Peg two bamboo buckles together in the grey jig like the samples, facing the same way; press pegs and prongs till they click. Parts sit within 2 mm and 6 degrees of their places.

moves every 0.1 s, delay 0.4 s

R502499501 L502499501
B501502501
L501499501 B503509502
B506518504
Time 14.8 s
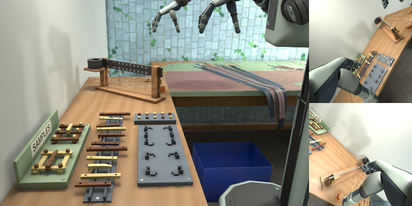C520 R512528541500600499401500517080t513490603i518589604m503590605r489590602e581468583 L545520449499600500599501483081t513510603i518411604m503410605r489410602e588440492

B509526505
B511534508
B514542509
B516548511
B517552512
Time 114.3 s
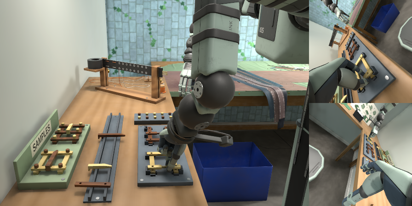C520 R535586514500600500461500408080t513490603i518589604m503590605r489590602e580503585 L507595393477597496515499401002t512472605i514451606m505463558r492466552e527487384

L501500499
hold
hold
L501500500501499499500
L501500500501498498500
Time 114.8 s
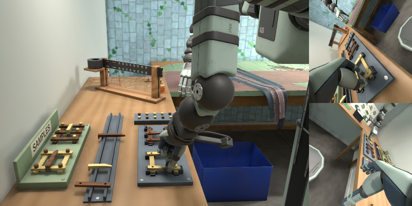C520 R535586514500600500461500408080t513490603i518589604m503590605r489590602e580503585 L507596393476597496515499401002t512472605i514451605m505463558r492466552e527488384

L501499500500499497500
L500499500500500498500
L500500500
hold
hold
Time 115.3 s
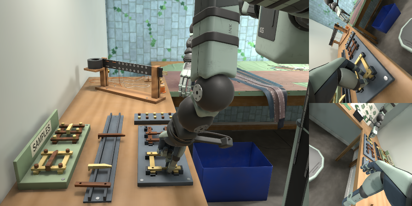C520 R535586514500600500461500408080t513490603i518589604m503590605r489590602e580503585 L507596393479598496517500401002t512472605i514451605m505463558r492466552e527488384

hold
Lt500498499i500502499
L501500499500500499500t501500500i500501500
L501500499500500498500t500501500i500499500
Li500499500
L501500500t500501500i500499500
Lt500501500i500498500
L501499500t500505500i500495500
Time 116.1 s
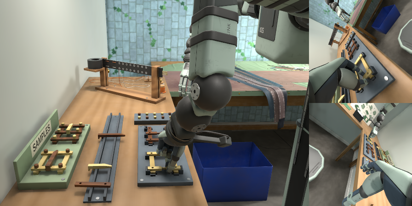C520 R535586514500600500461500408080t513490603i518589604m503590605r489590602e580503585 L507596393480598496516499401003t512473605i514451605m505463558r492466552e527488384

Lt500507500i499492500m500500502r500500502
L501496500m500501503
L501493500t500503500r500500502
L499490499m500500502r500500502
L495490497
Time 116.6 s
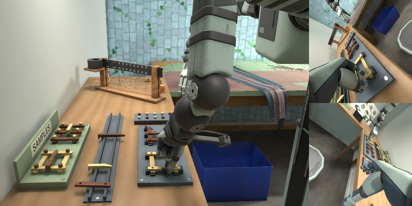C520 R535586514500600500461500408080t513490603i518589604m503590605r489590602e580503585 L507596393482598496516499401009t512476605i514447606m505463558r492466552e527488384

L484491493500501500500m500499501
L469494488501503501500t501499500
L457497484501504501500
L450499481500505501500
L448500480500505502500
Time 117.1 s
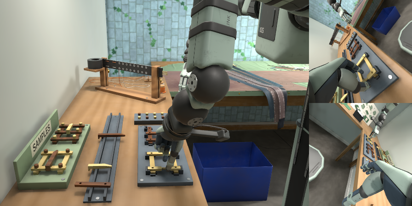C520 R535586514500600500461500408080t513490603i518589604m503590605r489590602e580503585 L505592393482598496516499401016t512481605i513442606m505464561r492466555e527485385

L449501481500504502500
L456501483500504502500
L465502486500503502500
L476502489499501502500
L487501492499500502500
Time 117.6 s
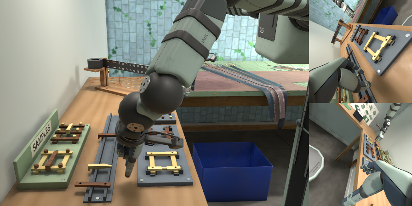C520 R535586514500600500461500408080t513490603i518589604m503590605r489590602e580503585 L481592384480598499507500400015t513480605i513441606m505463562r492466555e528494378

L495500497
hold
hold
hold
hold
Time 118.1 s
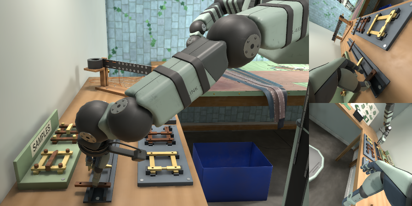C520 R535586514500600500461500408080t513490603i518589604m503590605r489590602e580503585 L467593379479598499503500400015t513480605i513441606m505463562r492466555e533519370

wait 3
L502499500500502500500
L503499500500505500500
L504501499500506500500
L503500499500505500500
L503500499500503500500
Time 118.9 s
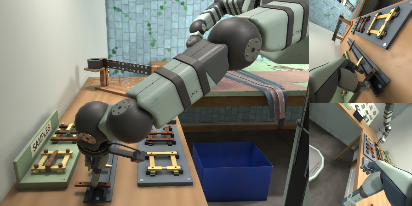C520 R535586514500600500461500408080t513490603i518589604m503590605r489590602e580503585 L466594379478598499503499400015t513480605i513441606m505463562r492466555e533520370

L502499500
hold
hold
L502501501t500494500i500505500
L502505501t500493500i500506500
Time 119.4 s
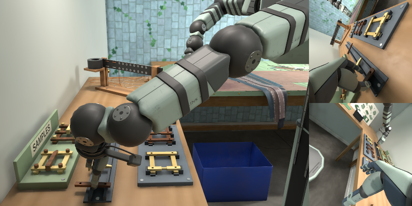C520 R535586514500600500461500408080t513490603i518589604m503590605r489590602e580503585 L467594378479598501495500400015t513480605i513441606m505463562r492466555e534523370

L502507501t500493500i500506500
L503507501t500493499i501507499
L502504500t500493500i501506500
Li501506500
Lt500496498i500504498r500500499
Li500504498m500500498r500500498
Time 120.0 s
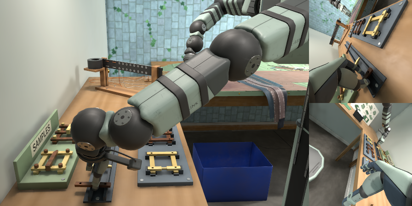C520 R535586514500600500461500408080t513490603i518589604m503590605r489590602e580503585 L467597379479598501495500400005t513473605i513447606m505463562r492466555e534525371

Lm500500497
Lr500500498
L502496501m500500498r500500498
L502491501
L503487503
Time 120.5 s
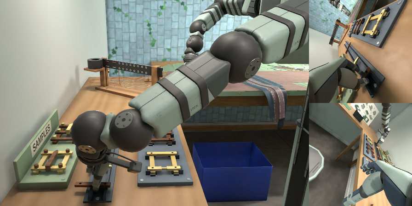C520 R535586514500600500461500408080t513490603i518589604m503590605r489590602e580503585 L467598379478598501495500400002t513471605i513450605m505463561r492466554e534526371

L504486506
L507488518
L515492533
L522496541500499499500
L527497544500497499500
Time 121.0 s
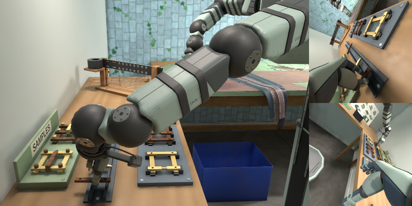C520 R535586514500600500461500408080t513490603i518589604m503590605r489590602e580503585 L467594379478598501495499400002t513471604i513450605m506463559r492466552e534523370

L527497543499496500500
L527500544
L526501545500498500500
L526501545500498499500
L526501546500498499500
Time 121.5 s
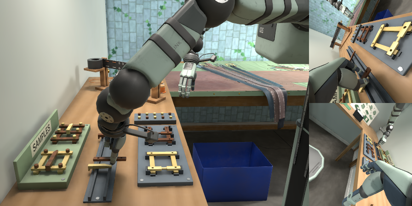C520 R535586514500600500461500408080t513490603i518589604m503590605r489590602e580503585 L475591397479598500498500400002t513471604i513450605m506463559r492466552e524503386

L525500546500498500500
L525500546500498500500
L525499546500498500500
L524500545500498499500
L523501543500498499500
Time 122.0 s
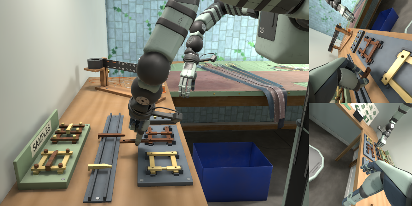C520 R535586514500600500461500408080t513490603i518589604m503590605r489590602e580503585 L488591422478598499502499400002t513471604i513450605m506463559r492466552e523490409

L520504537501498500500
L516505529
L512505519500499500500
L506504509
L503503503
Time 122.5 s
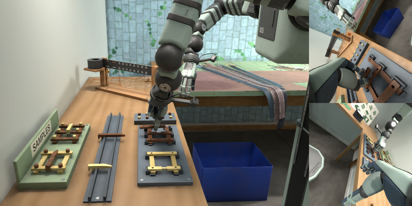C520 R535586515500600500461500408080t513490603i518589604m503590605r489590602e580503585 L500592446479598498506499400002t513471604i513450605m506463559r492466552e527484429

L502501500
hold
hold
hold
hold
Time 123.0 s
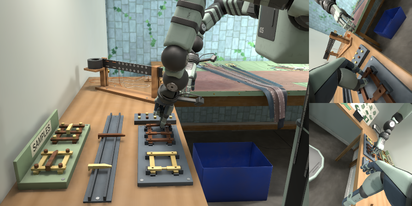C520 R535586514500600500461500408080t513490603i518589604m503590605r489590602e580503585 L504594453479598498507499400002t513471604i513450605m506463559r492466552e530485436

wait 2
L500500499501500501500
L500500498501499504500
L500501498500499504500
L501501498500500503500
L501502499
L501503499
L500503499
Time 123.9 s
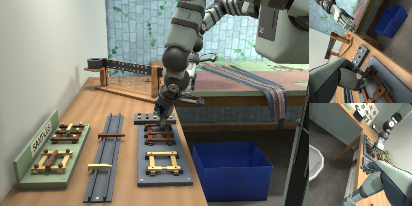C520 R535586514500600500461500408080t513490603i518589604m503590605r489590602e580503585 L504594453476597498508500400002t513471604i513450605m506463559r492466552e530485435

L500502499
L501502499
hold
hold
hold
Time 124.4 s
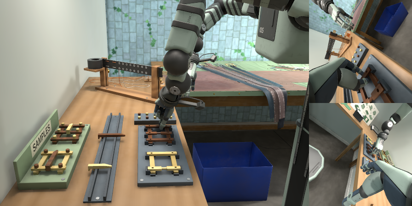C520 R535586514500600500461500408080t513490603i518589604m503590605r489590602e580503585 L504596453474597498508500400002t513471604i513450605m506463559r492466552e529486435

L501500499500499499500
L501500500500497498500
L501500500500497498500
hold
hold
L501501499
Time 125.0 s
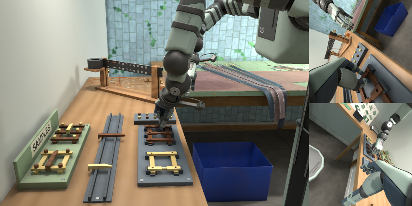C520 R535586514500600500461500408080t513490603i518589604m503590605r489590602e580503585 L504596453474597498508500400002t512471604i513450605m506463559r492466552e529487435

hold
hold
hold
L501500499501499499500
L501500500501498498500
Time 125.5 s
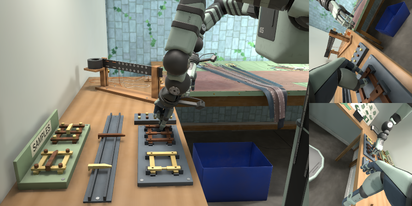C520 R535586514500600500461500408080t513490603i518589604m503590605r489590602e580503585 L504597453476597497511500401002t512471604i513450605m506463559r492466552e529487435

L501500501500498498500
L501499500500498499500
hold
hold
hold
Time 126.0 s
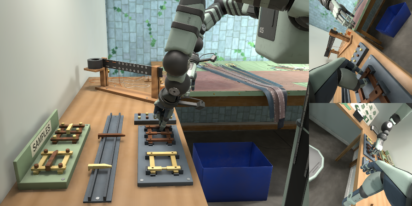C520 R535586514500600500461500408080t513490603i518589604m503590605r489590602e580503585 L504597453478597498513501401002t512471604i513450605m506463559r492466552e529487435

hold
L501500500500500499500t501498500i500501500
L500500500500500498500t500501500i500501500
L500499499501500498500i500499500
hold
L501500499t500500499i500498500
Lt500501500
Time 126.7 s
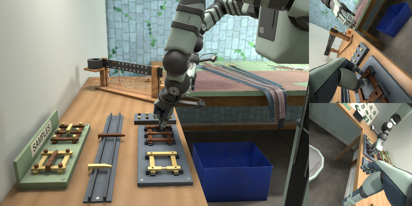C520 R535586514500600500461500408080t513490603i518589604m503590605r489590602e580503585 L504597453479598497514500401003t512472604i513450605m506463559r492466552e529487435

Lt500505500i499495500
L502498499t500507500i499491500m500500502r500500502
L501497499t501506500i500493500
L501497499t501503500m500500503r500500503
L501495499
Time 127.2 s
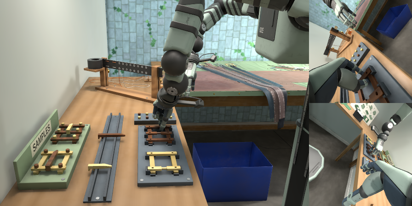C520 R535586514500600500461500408080t513490603i518589604m503590605r489590602e580503585 L504597453481598498514501401005t512474604i513449605m506463559r492466552e529487435

L501490499
L501488499
L501488499
L501490499
L501493499
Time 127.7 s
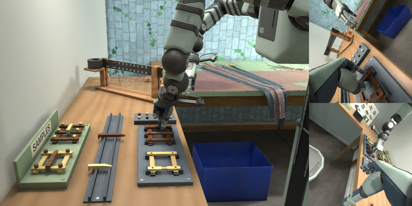C520 R535586514500600500461500408080t513490603i518589604m503590605r489590602e580503585 L504596453481598498514501401015t512480604i513441605m506463561r492466555e529486435

L501496499
hold
hold
hold
Lt500501500i500499500m500500501
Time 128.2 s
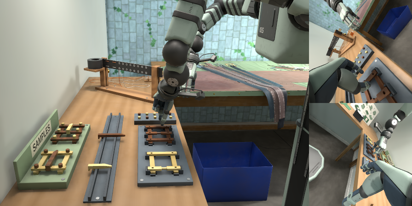C520 R535586514500600500461500408080t513490603i518589604m503590605r489590602e580503585 L504591453481598498514501401015t512480604i513441605m506463562r492466555e531481435

Lt500507501i500491501m499500510
Lt500518501i502481501m498491527
Lt500525500i504476500m499469540
Lt500523498i505480498m500451532
Li505488497m501460515
Lm502474502
Lm501489499
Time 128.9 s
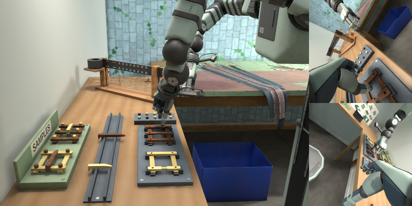C520 R535586514500600500461500408080t513490603i518589604m503590605r489590602e580503585 L504590453481598498514501401035t512491606i514427607m504460581r492466555e531481435

hold
hold
hold
hold
hold
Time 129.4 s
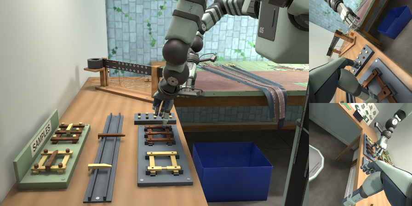C520 R535586514500600500461500408080t513490603i518589604m503590605r489590602e580503585 L504590453481598498514501401081t512510603i519414605m505411605r492466555e531481435

Lt500494501i501500500m500502500
L499500501500501500500t500491501i501503500m500505500
L496500506500501499500t500489501i500506500m500508500
L490500516500502497500t500489500i500508499m500510500e499503500
L482500526500503495500t500489500m500511500
L477500533501503494500t500489500i500506499m500511500
L475501537501504493500t500489500i500507500m500511500
L475501537501504493500t500488500i500510500m500511500
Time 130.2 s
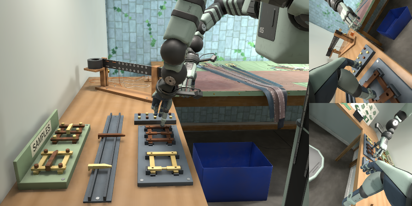C520 R535586514500600500461500408080t513490603i518589604m503590605r489590602e580503585 L503590455482598498513500401069t512500605i520420607m505417605r492466555e531481436

L476501534501503494500t500489500i500511500m500511500
L480502528500503495500t500490500i500511500m500511500
L485502521500502497500t500497500i500511500m500511500
L491501513501501499500t500497500i500505500m500505500
L496501506501501499500t500498500i500505500m500504500
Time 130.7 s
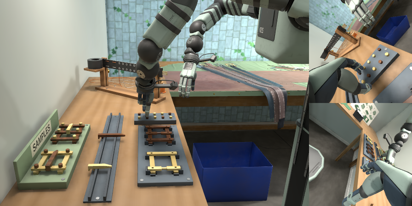C520 R535586515500600500461500408080t513490603i518589604m503590605r489590602e580503585 L491591474494600499506499400037t512483605i520433605m505434605r492466555e529488437

Lt501497499i500502499m500501499
Lt501500500i500501500m500501500
Lt500499500i500501500
Lt500495499i500503500m500502500r500500499
Lt500499500i500502500m500501500r500500501
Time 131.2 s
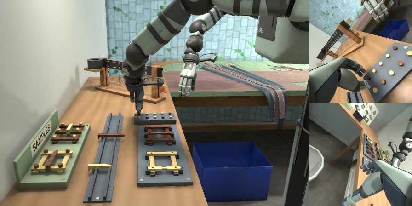C520 R535586514500600500461500408080t513490603i518589604m503590605r489590602e580503585 L485593483500600499503499400018t512476605i520445605m505445605r492466555e527499435

Lt500501500
Lr500500501
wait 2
L501501499
L500504499500499500500
L500506498
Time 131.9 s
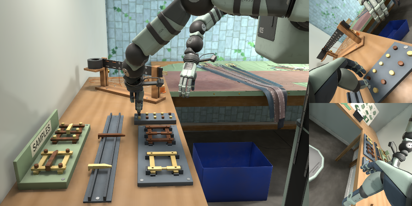C520 R535586514500600500461500408080t513490603i518589604m503590605r489590602e580503585 L485593483500600499503499400015t513475604i520447605m505447605r492466556e527499435

L501507498
L501505499
L501503499
L502501499
L502500499
hold
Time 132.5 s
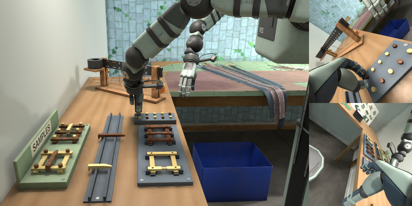C520 R535586514500600500461500408080t513490603i518589604m503590605r489590602e580503585 L484595482500600499503499400015t513475604i520447605m505447605r492466556e527502435

hold
Lt500498500i500503500m500503500
L501501499500501501500t500496500i500505500m500505500
L501501499500502501500
Lt500496500i500505500m500505500
Lt500496500i500506500m500505500
Lt500496500i500506500m500505500
Lt500499500i500502499m500501500
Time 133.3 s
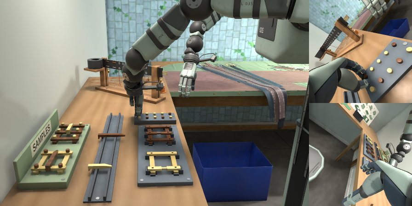C520 R535586514500600500461500408080t513490603i518589604m503590605r489590602e580503585 L484596483499600499503499400012t513474604i520449605m505449605r492466556e527503435

Lt501495498i499503498m500501499r500500499
Lt502493497i498504497m500501498r500500497
hold
Li499506498m500502499
Lt501495499m500501500r500500498
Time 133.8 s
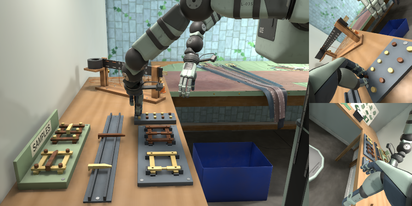C520 R535586515500600500461500408080t513490603i518589604m503590605r489590602e580503585 L484596483499600500502500400004t512471605i521453606m505456605r492466556e527503435

L501500498r500500498
L502498498r500500498
L502495498
L501490499t503495499i498507498r500500498
L501487498
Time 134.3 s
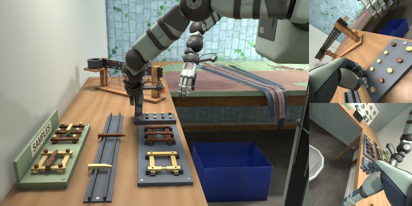C520 R535586514500600500461500408080t513490603i518589604m503590605r489590602e580503585 L484596483499600500502500400001t512468603i521452605m505458603r492466553e527503435

L502484497
L505486490t503494498r500499499
L508489478
L511493465
L514496454
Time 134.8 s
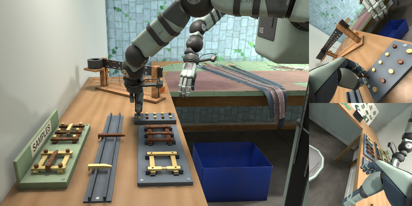C520 R535586514500600500461500408080t513490603i518589604m503590605r489590602e580503585 L484593482499600499502499400001t512469604i520453606m505458604r492466550e527500435

L516499450
L517500448
L517500448
L516499449
L517500449
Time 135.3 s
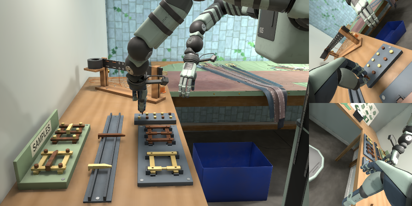C520 R535586515500600500461500408080t513490603i518589604m503590605r489590602e580503585 L488588469499600499502499400001t512469604i520453606m505458604r492465549e527490432

L517500448
L516500448500499500500
L516500449
L516500449
L516500449
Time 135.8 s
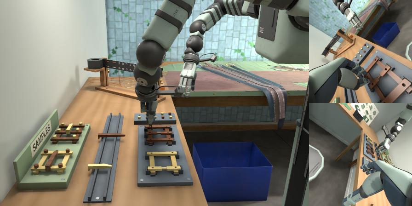C520 R535586514500600500461500408080t513490603i518589604m503590605r489590602e580503585 L496588442499600500502500400001t512469604i520453606m505458604r492465549e525484421

L516500450
L516501451t504494498r500499499
L514502456
L511503466
L508503477500499500500
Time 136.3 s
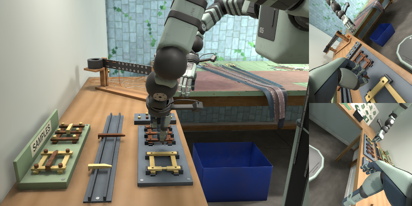C520 R535586514500600500461500408080t513490603i518589604m503590605r489590602e580504585 L504588415498600500503500400001t512469604i520453606m505458604r492465549e524484405

L505502487
L503501495
hold
L501500500
hold
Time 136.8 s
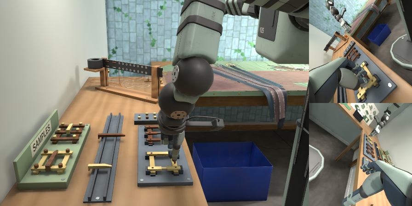C520 R535586514500600500461500408080t513490603i518589604m503590605r489590602e580503585 L510590394499600500504500400001t513469604i520453606m505458604r492464548e525487391

hold
hold
hold
hold
L501500499501500500500t500493498i499505498
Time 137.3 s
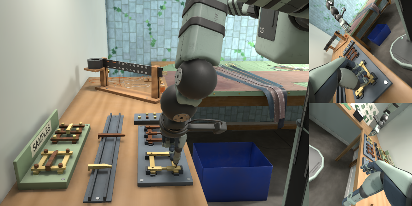C520 R535586514500600500461500408080t513490603i518589604m503590605r489590602e580503585 L511590393499600500504500400001t513469604i520453606m505458604r492464548e525487390

L500500499505500501500
L500500499506500501500
L500501499
hold
L501502500
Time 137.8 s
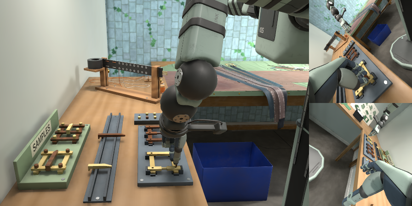C520 R535586514500600500461500408080t513490603i518589604m503590605r489590602e580503585 L511590393499600501504501400001t512469604i521453606m505458604r492464548e525488390

hold
L501502500
L501501499
hold
hold
